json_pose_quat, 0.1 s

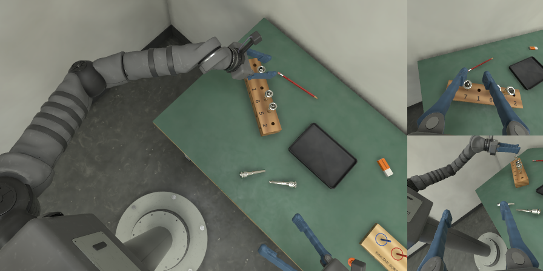R 386 -242 229, 10 94 -33, 87 -24 -43, 124. L 767 85 144, 65 -45 -62, -57 -82 0, 40. Camera 311 -43 983, 17 15 -97, 67 -74 0
{"right": {"position": [0.386, -0.242, 0.229], "rotation": [0.479, -0.717, -0.387, -0.326], "gripper": 0.124}, "left": {"position": [0.767, 0.085, 0.144], "rotation": [0.129, 0.858, -0.268, 0.418], "gripper": 0.040}}

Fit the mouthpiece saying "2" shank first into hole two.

{"left": {"position": [0.735, 0.036, 0.147], "rotation": [0.127, 0.860, -0.269, 0.415], "gripper": 0.027}}
